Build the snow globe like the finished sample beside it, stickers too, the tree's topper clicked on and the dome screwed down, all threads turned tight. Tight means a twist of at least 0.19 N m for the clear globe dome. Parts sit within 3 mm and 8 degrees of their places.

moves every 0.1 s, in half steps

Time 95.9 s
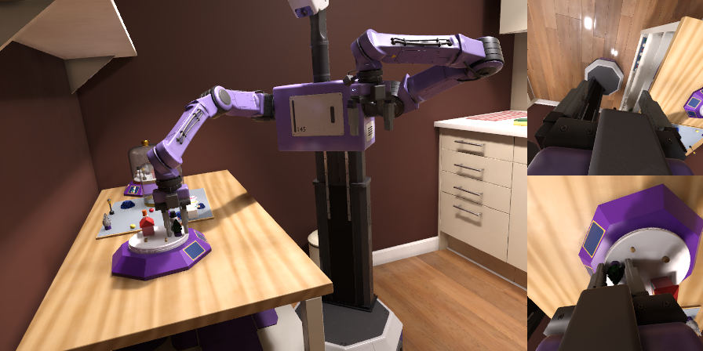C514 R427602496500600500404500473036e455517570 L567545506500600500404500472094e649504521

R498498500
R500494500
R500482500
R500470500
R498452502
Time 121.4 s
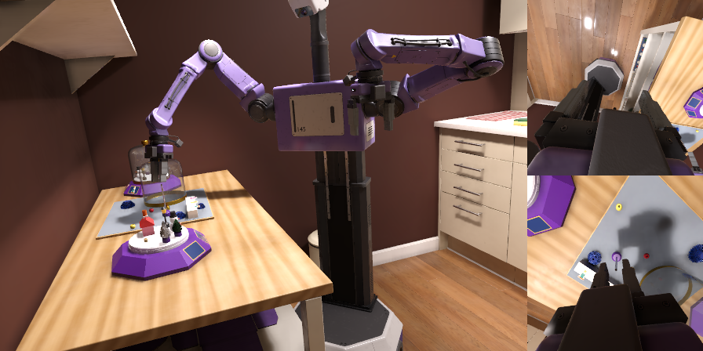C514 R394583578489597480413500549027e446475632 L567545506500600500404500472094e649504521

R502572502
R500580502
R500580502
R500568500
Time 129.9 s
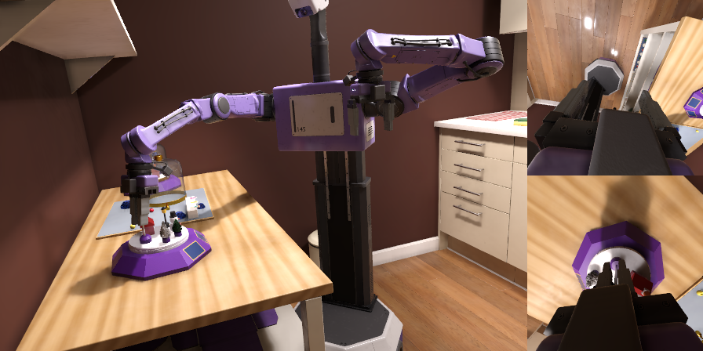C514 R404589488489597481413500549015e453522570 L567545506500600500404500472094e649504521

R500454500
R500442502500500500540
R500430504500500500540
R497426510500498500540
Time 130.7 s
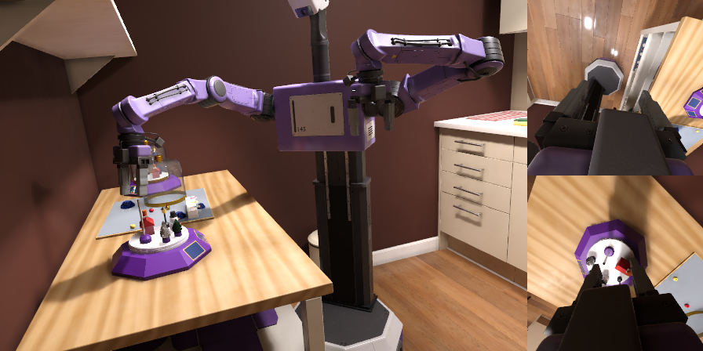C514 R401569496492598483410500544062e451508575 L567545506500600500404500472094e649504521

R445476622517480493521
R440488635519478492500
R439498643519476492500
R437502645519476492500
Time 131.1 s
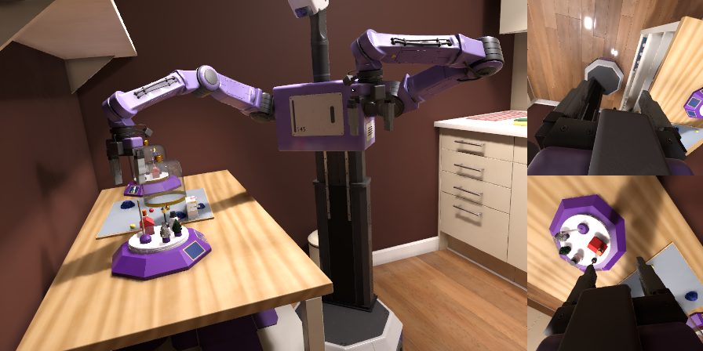C514 R392567515496600491406500535074e445499585 L567545506500600500404500472094e649504521

R436504647521476494500
R434506647521476494500
R434506649522474496500
R433506647522474496500
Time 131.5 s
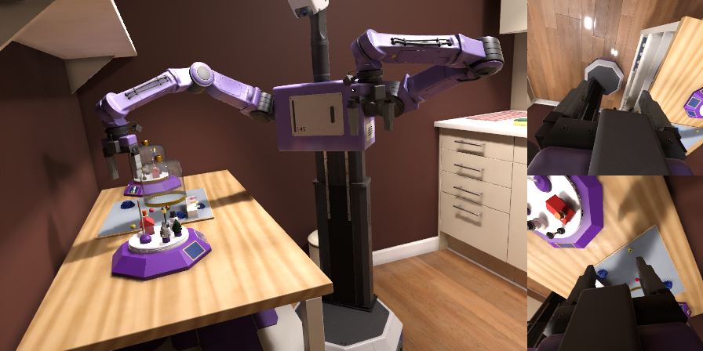C514 R381567539500600501402500521074e439495597 L567545506500600500404500472094e649504521

R432504648522476496500
R433504647522476498500
R433504647522476498500
R433504647522476500500
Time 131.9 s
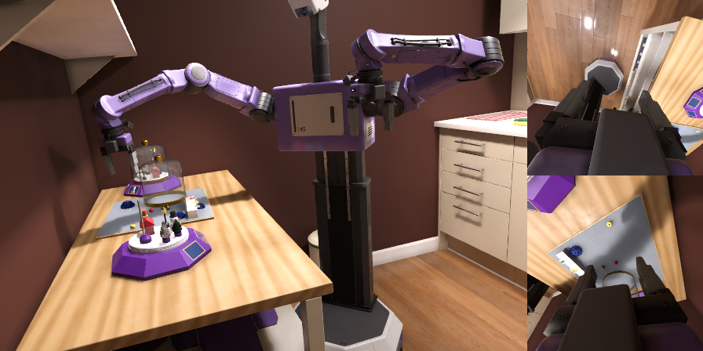C514 R369568565501599515400500506074e434495606 L567545506500600500404500472094e649504521

R431504646522476500500
R431504646522476500500
R431502646522476502500
R431504646522476502500
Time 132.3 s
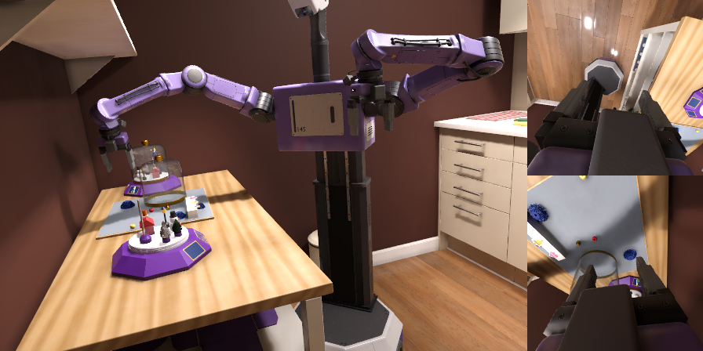C514 R358569589498596526400500492074e431497614 L567545506500600500404500472094e649504521

R431506642522476504500e479520550
R433512639520476504500
R438530625518478504500
R446552610516482503500
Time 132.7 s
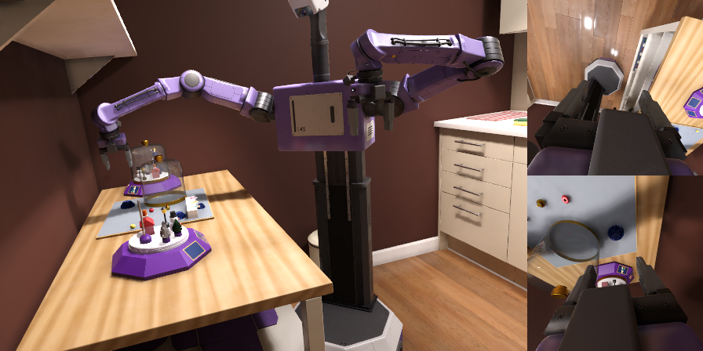C514 R347572611493593536402500479074e427501622 L567545506500600500404500472094e649504521

R458584585514486503500
R468606561510490505500
R478620538506492503500
R488618521504496502500
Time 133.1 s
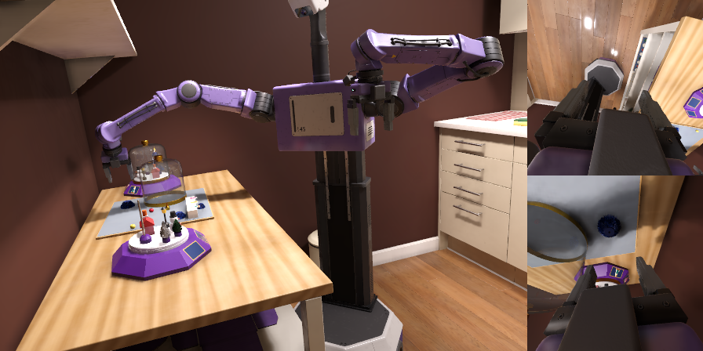C514 R342588621490591540404501474074e424509623 L567545506500600500404500472094e649504521

R493598509
R498574504
R498546500
R500526500
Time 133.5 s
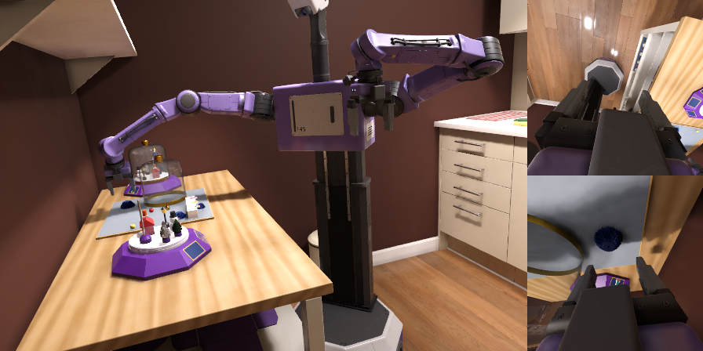C514 R342600622489591541404501473074e422517621 L567545506500600500404500472094e649504521

hold
hold
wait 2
R500502498
R502504498
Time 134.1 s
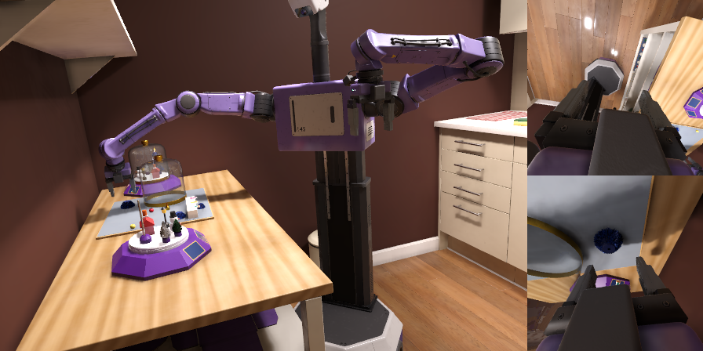C514 R342601622489591541404500473074e422518621 L567545506500600500404500472094e649504521

R506516497
R511528495
R513544493
R511554493500498500500
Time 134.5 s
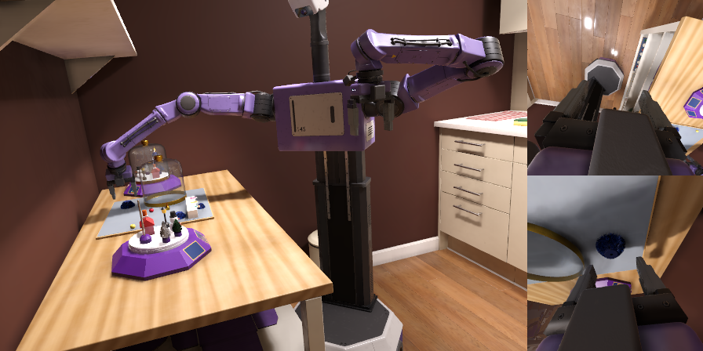C514 R343605621489591541404500473074e422519620 L567545506500600500404500472094e649504521

R509554495
R504546498
R502530500
R500516500
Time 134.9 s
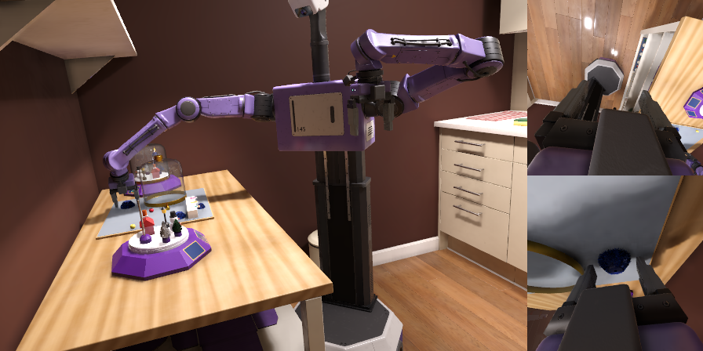C514 R344613621489591541404500472074e422524618 L567545506500600500404500472094e649504521

hold
hold
hold
R500500500500500500460
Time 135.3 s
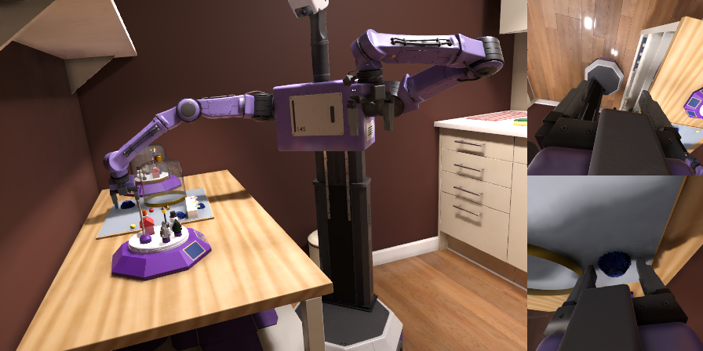C514 R344614621489591541404500472074e422525618 L567545506500600500404500472094e649504521

R500500500500500500460
R500500500500500500460
R500500500500500500490
R500500500500500500490
R500500500500500500490
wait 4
R500498500
R500494498
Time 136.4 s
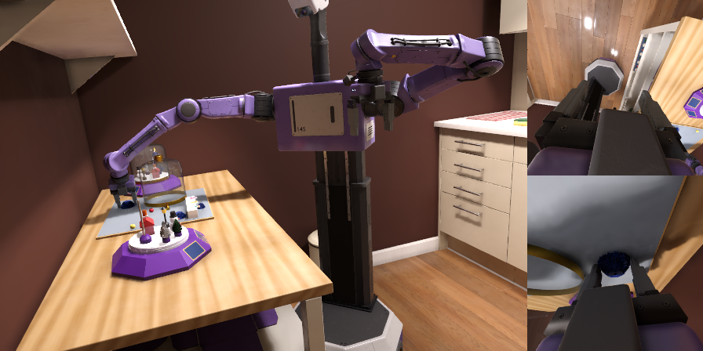C514 R344614621489591541404500472054e422525618 L567545506500600500404500472094e649504521

R501486492500498500500
R500474482500494500500
R496462459500484500500
R494452435500474500500
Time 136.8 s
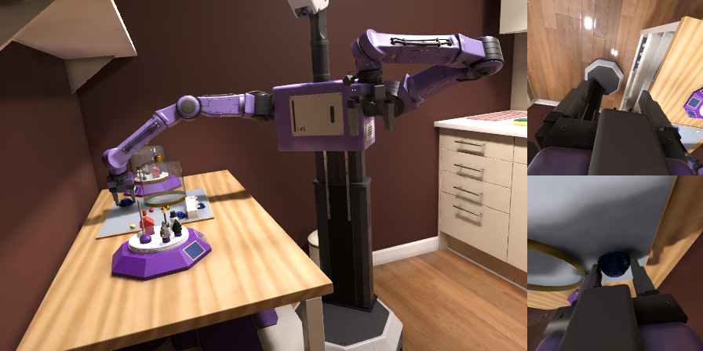C514 R344609617486591540405500468054e422522618 L567545506500600500404500472094e649504521

R492448409500462500500
R492446387500452500500
R494444371500446500500e515470467
R498446363500442500500
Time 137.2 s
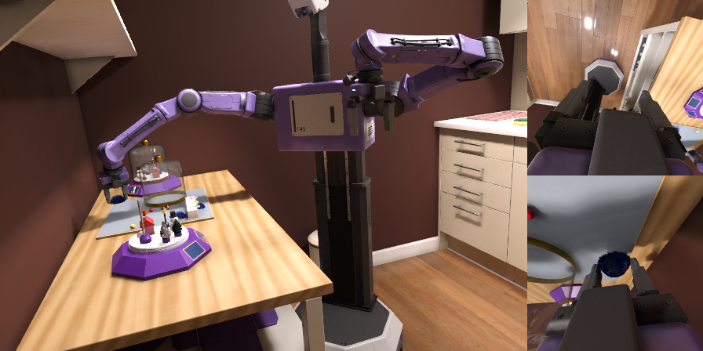C514 R342601599477591535417500444054e424517613 L567545506500600500404500472094e649504521

R503446360500440502500
R507446360500438502500
R515446359500436500500
R521448359498436500500
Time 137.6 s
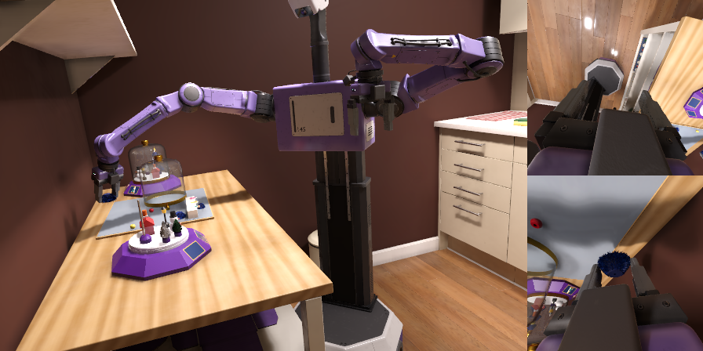C514 R344592576466591525441500419054e427512607 L567545506500600500404500472094e649504521

R529450360498434500500
R535450361498434500500
R543452361500434500500
R548452364500434500500
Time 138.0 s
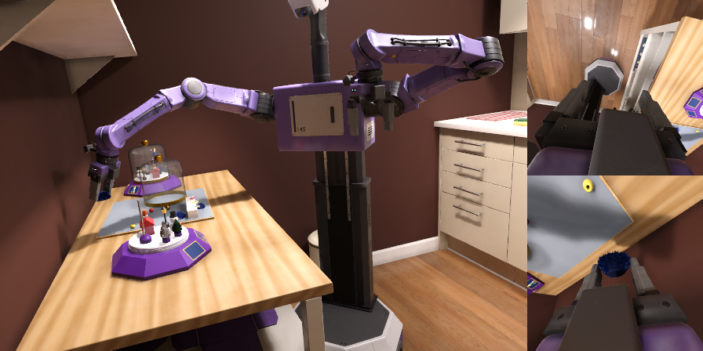C514 R348585556460591512470500405054e430508602 L567545506500600500404500472094e649504521

R556454367500434500500
R564456369500432500500
R572458372498432500500
R578458374498432500500
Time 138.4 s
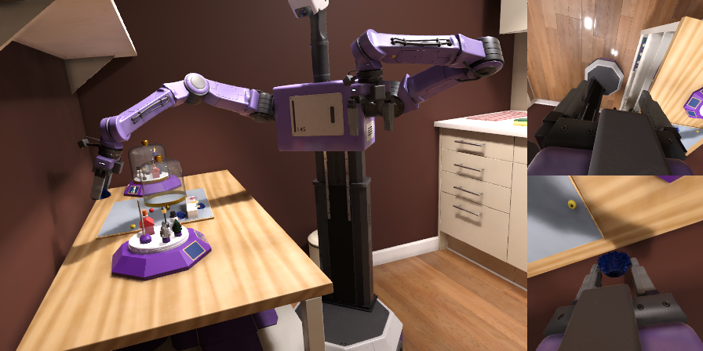C514 R360577532458591495513500401054e433505598 L567545506500600500404500472094e649504521

R585460379498432500500
R591462382498434500500e513490487
R598462388500434500500
R602462393500436500500
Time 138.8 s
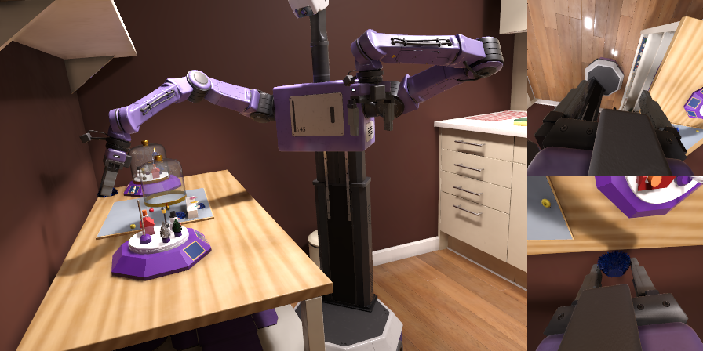C514 R372572515462591481544500410054e436502595 L567545506500600500404500472094e649504521

R608462397500436500500
R611464402498438500500
R611470410498440500500
R606478419500444500500
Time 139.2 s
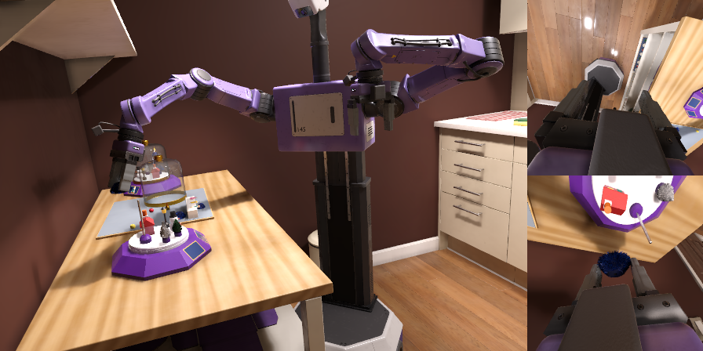C514 R392565497472591468575500434054e439501592 L567545506500600500404500472094e649504521

R590494436500454500500
R573510450500464498500
R547520468500476498500
R528522482
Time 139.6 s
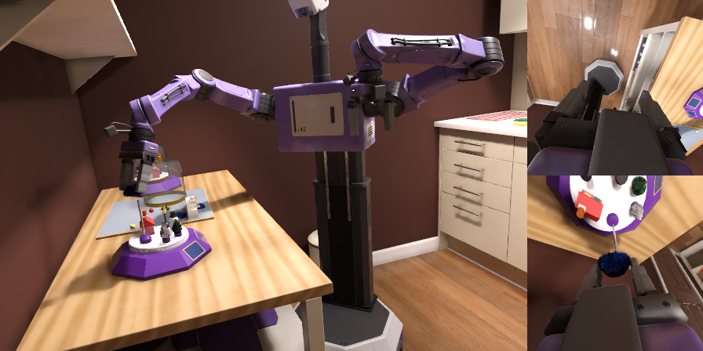C514 R403566489479591464587500450054e441502588 L567545506500600500404500472094e649504521

R511518493
R504512498498498500500
hold
hold
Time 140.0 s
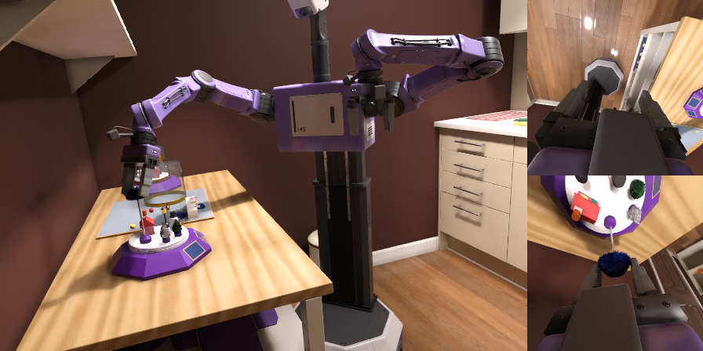C514 R404569489480591463587500451054e441503588 L567545506500600500404500472094e649504521

hold
R500500500
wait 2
R500502500
R498504500
R498508500
R498510500
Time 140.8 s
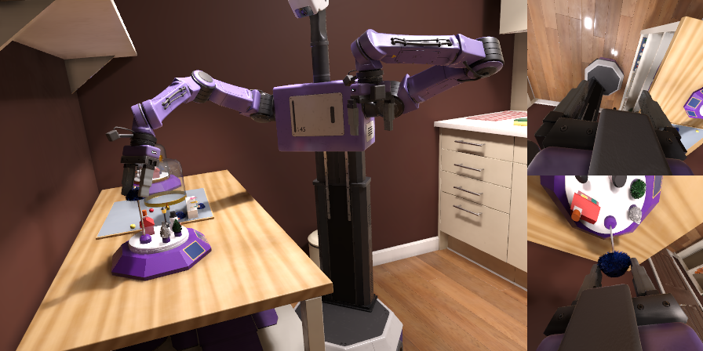C514 R404569489480591463587500451054e441503587 L567545506500600500404500472094e649504521

R498512500
R500512502
R500512502
R500512502
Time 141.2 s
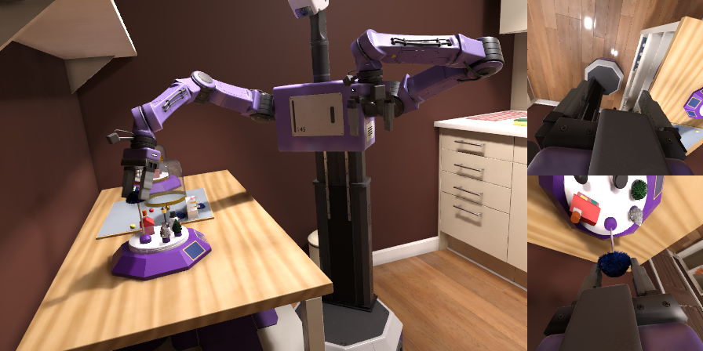C514 R404571489480591463587500451054e441504587 L567545506500600500404500472094e649504521

R500510500
hold
hold
hold
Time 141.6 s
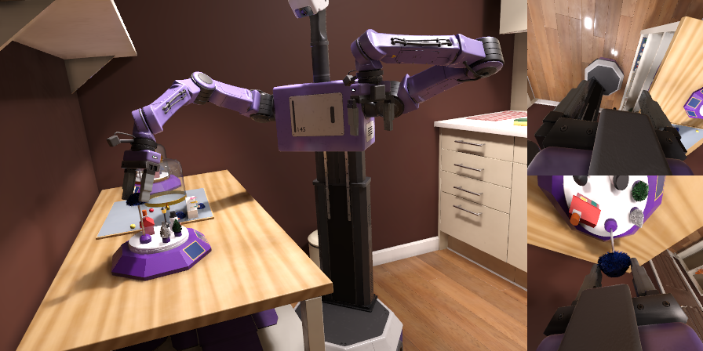C514 R404572489480591463587500451054e441504587 L567545506500600500404500472094e649504521

hold
R500504500
R500510500
R500526500
R500540500
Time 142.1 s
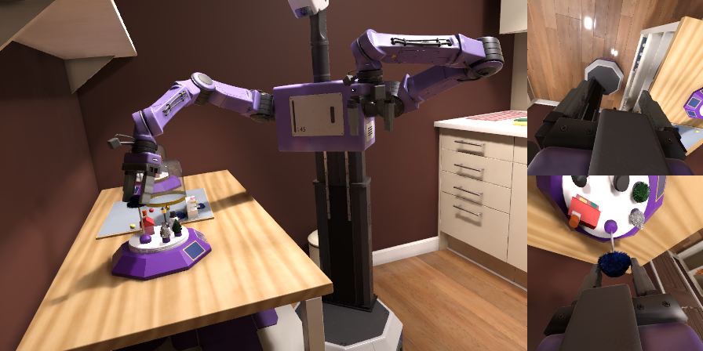C514 R404575489480591463587499451054e440505587 L567545506500600500404500472094e649504521

R500554502
R500562502
R500566500
R500566500
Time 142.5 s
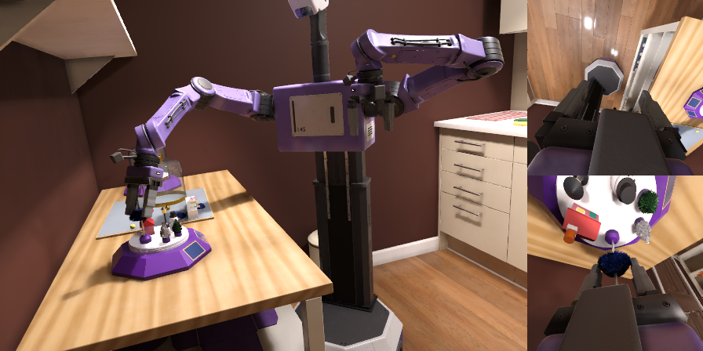C514 R404585489480591463587500451054e440509585 L567545506500600500404500472094e649504521

R500566500
R500560500
R500548500
R500536500
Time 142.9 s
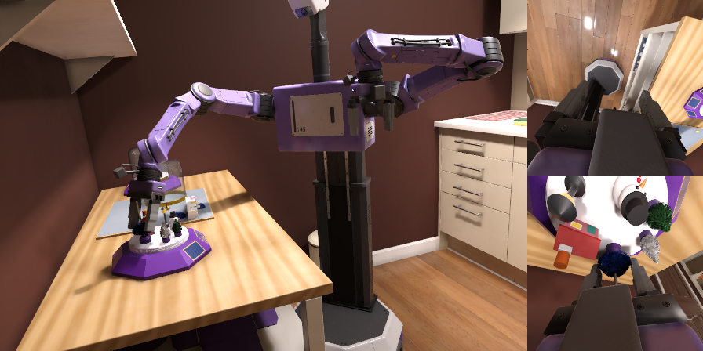C514 R404594489480591463587499451054e440513583 L567545506500600500404500472094e649504521

R500522500
R500514500
hold
hold
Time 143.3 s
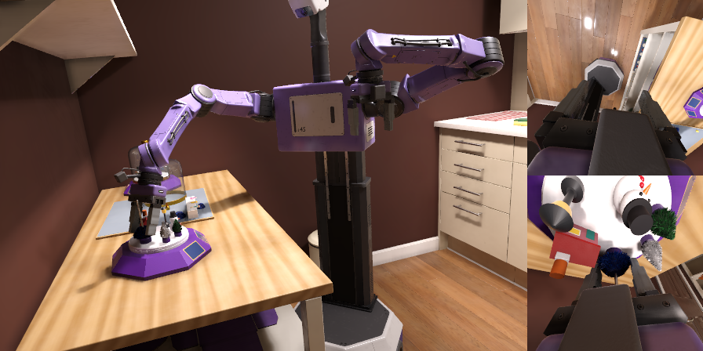C514 R404596489480591463587499451054e440515583 L567545506500600500404500472094e649504521

hold
hold
R498500500500500500510
hold
hold
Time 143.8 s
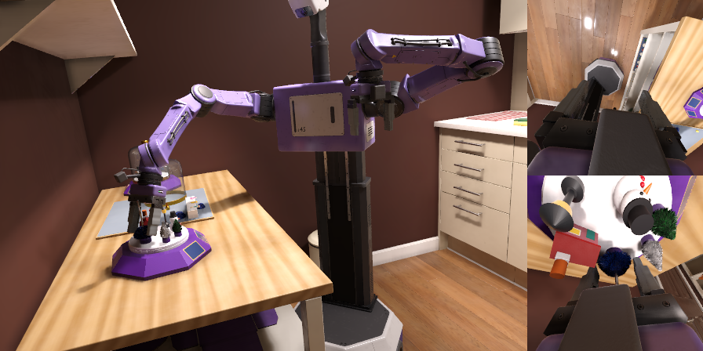C514 R404596489480591463587500451064e440515583 L567545506500600500404500472094e649504521

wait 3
R500498500
R500494500e498498504
R500484500e495496506
R500472500e497488508
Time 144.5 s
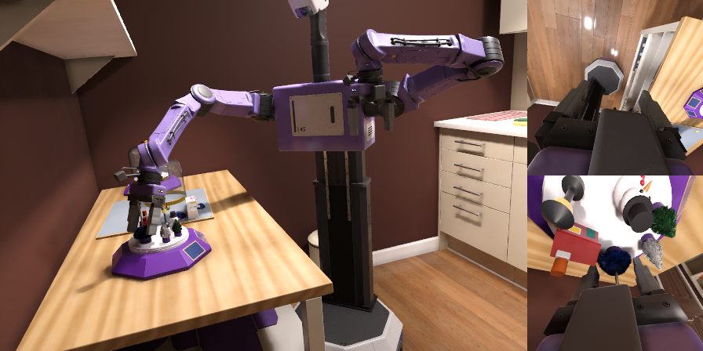C514 R404596489480591463587499451064e440515583 L567545506500600500404500472094e649504521

R502456500e497480510
R502444500
R502434500
R500428502
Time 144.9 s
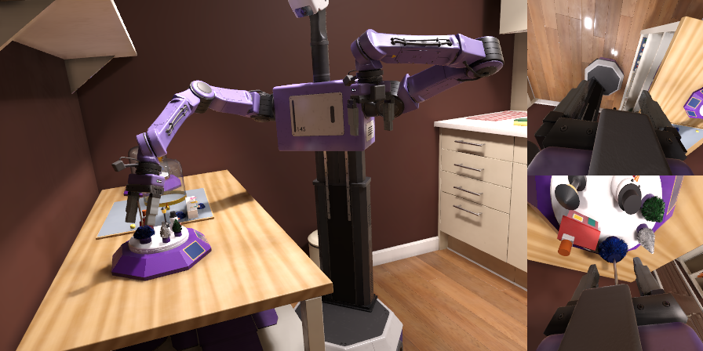C514 R404587488480591463587500451064e439511585 L567545506500600500404500472094e649504521

R500426502
R500426502
R499428508502500500500
R500436520504502498500
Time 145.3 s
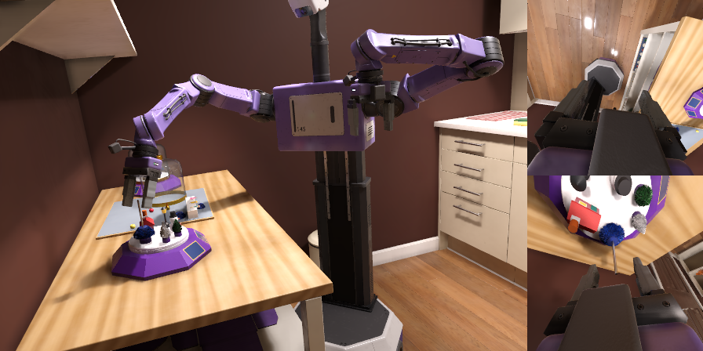C514 R404577489480591463587499451064e440506587 L567545506500600500404500472094e649504521

R500452546509502495500
R499470572513504493474
R499496602519506490500
R497516624523508486500
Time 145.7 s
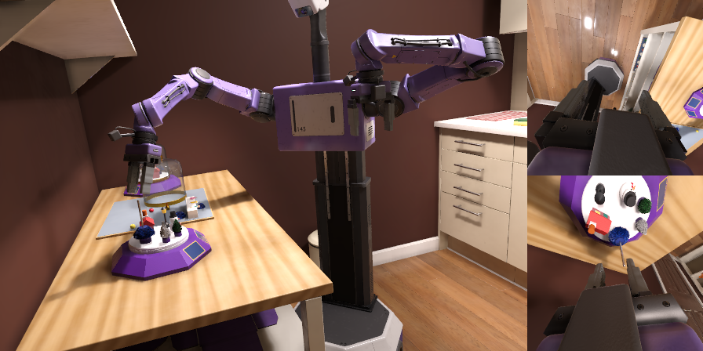C514 R404569496481593467587500450041e438499594 L567545506500600500404500472094e649504521

R493530640526510484500
R491536646526510482500
R486540649528510482500e466500585
R482542649528510482500
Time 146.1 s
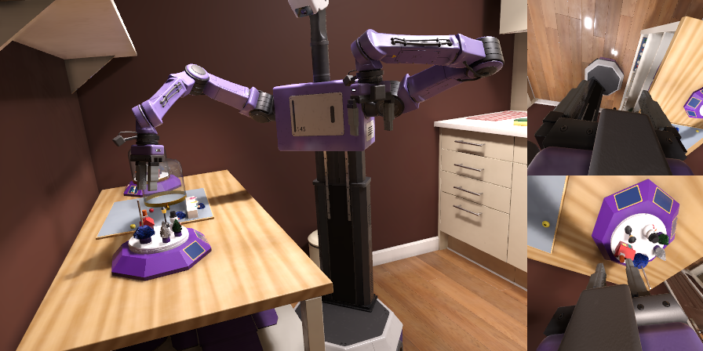C514 R403573518488597480584500446038e433496608 L567545506500600500404500472094e649504521

R477544648528510482500
R473544648528510480500
R467544646528510480500
R465546643526510480500
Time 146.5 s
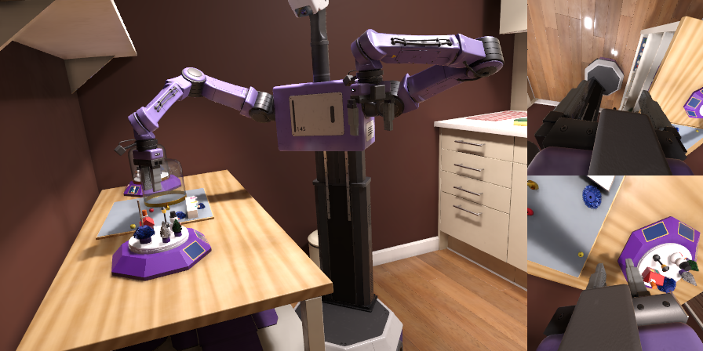C514 R398581545498600497580500440038e428499620 L567545506500600500404500472094e649504521

R459548641526510480500
R455548641526510480500
R449550638526510480500
R448550634526510480500
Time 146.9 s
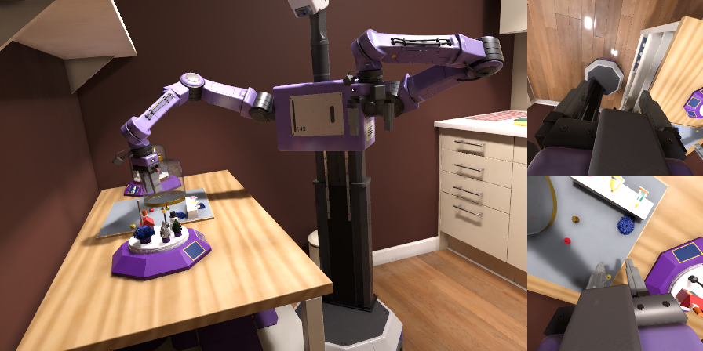C514 R391588567509599510577499436038e426503629 L567545506500600500404500472094e649504521

R444552629524510480500
R445554624522508480500
R448552610520508484500
R453552592517506486500
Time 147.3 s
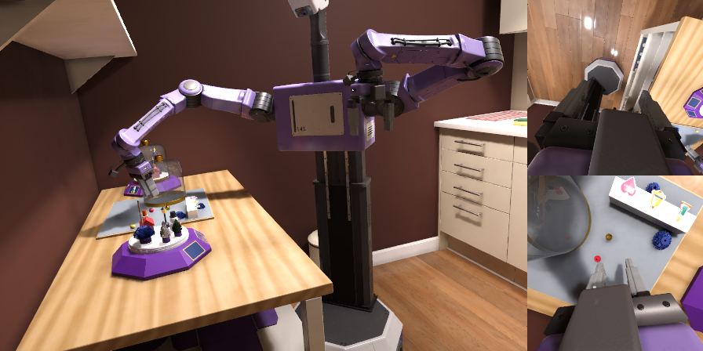C514 R382597587521595522573499432038e424510631 L567545506500600500404500472094e649504521

R466544565513504491500
R476536542509504495500
R488524523
R495514510
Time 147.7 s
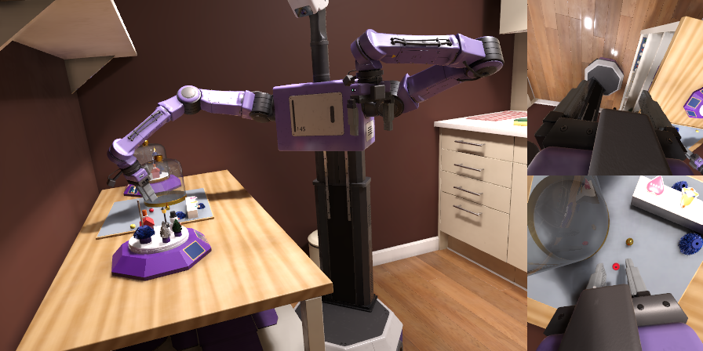C514 R378604596526593527571500430038e422515628 L567545506500600500404500472094e649504521

hold
R500504500
hold
hold
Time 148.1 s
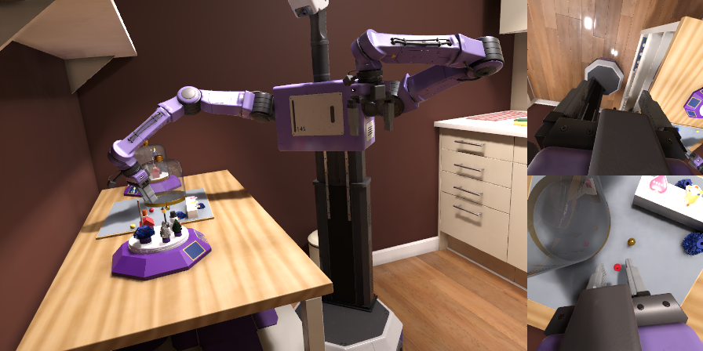C514 R378605596526593527571500430038e422515628 L567545506500600500404500472094e649504521

hold
R500500500
R500504500
R500512500
R500522500
R500534500
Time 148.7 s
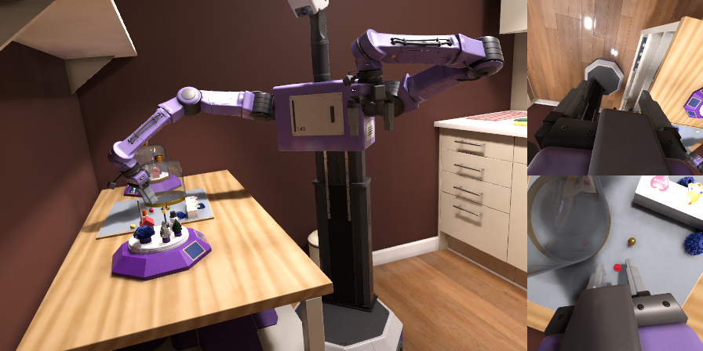C514 R378606596526593527571500430038e422516627 L567545506500600500404500472094e649504521

R502540500
R502538500
R502532500
R500522500
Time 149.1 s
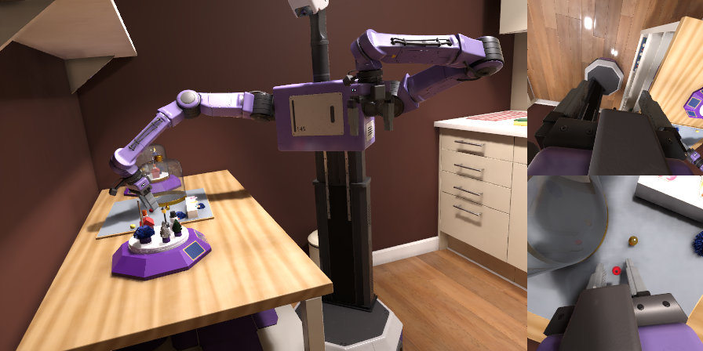C514 R378612596526593527571500430038e422519625 L567545506500600500404500472094e649504521

hold
hold
hold
hold
R500500500500498500462
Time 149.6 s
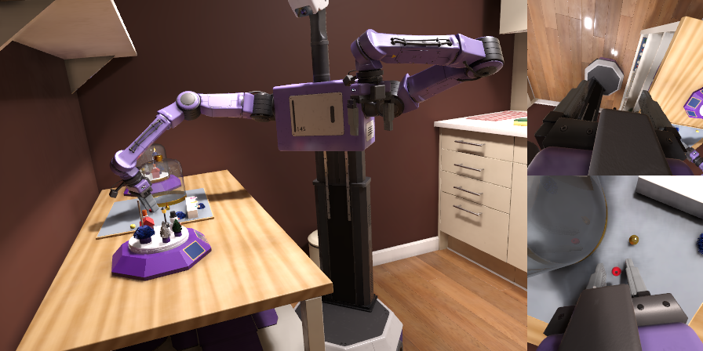C514 R378614596526593527571500430038e422520624 L567545506500600500404500472094e649504521

hold
hold
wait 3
R500498500
R500494500500502500500
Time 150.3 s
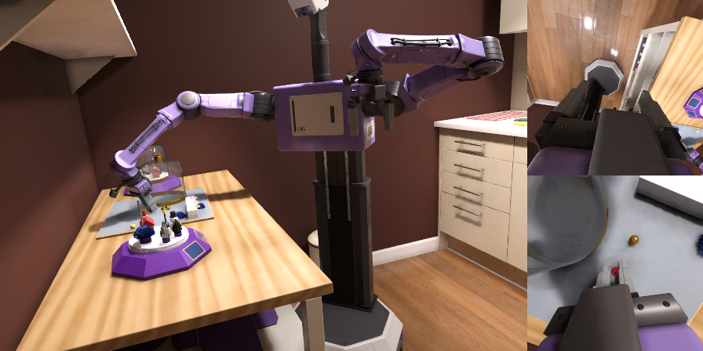C514 R378614596526593527572500431017e422520624 L567545506500600500404500472094e649504521

R503484494500506500500
R505474484500510498500
R513458463500522498500
R520446440500536500500
